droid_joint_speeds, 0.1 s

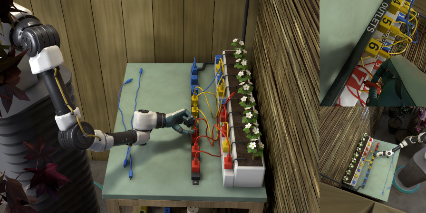R joints -16 30 77 -76 -34 38, 383 -540 72, 19 -95 -26, 98 20 -2, 1, tips 16 36 106, 18 57 109, 6 46 63, -10 43 56, -22 42 51. Torso joints 439. Base. Camera -593 -1267 1242, 55 52 -65, 66 -75 -4

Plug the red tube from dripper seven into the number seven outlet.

[0.01, 0.01, -0.08, -0.11, 0.05, 0.22, 1.00, 0.000, 0.000, 0.000, 0.000, 0.000, 0.000, 0.000, 0.000, 0.000, 0.000, 0.000, 0.000, 0.000, 0.000, 0.000, 0.000, 0.000, 0.000, 0.00]
